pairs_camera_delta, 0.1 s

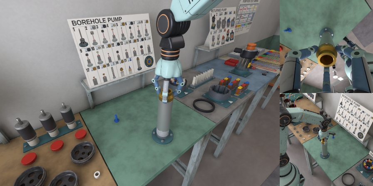R 102 7 529, 3 84 55, 70 38 -61, 52, tips 0 -33 146, 29 18 146, -29 18 146. Base. Camera 1336, -3 -84 -55

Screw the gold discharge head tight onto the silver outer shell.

position x=+1 y=+1 z=+0 rotation rx=+0.2 ry=+0.0 rz=-0.2 grip=-15 thumb thumb_x=+0 thumb_y=+9 thumb_z=-3 index index_x=-13 index_y=-8 index_z=-4 middle middle_x=+14 middle_y=-6 middle_z=-4 | base forward=+0 left=+0 turn_left=+0.0
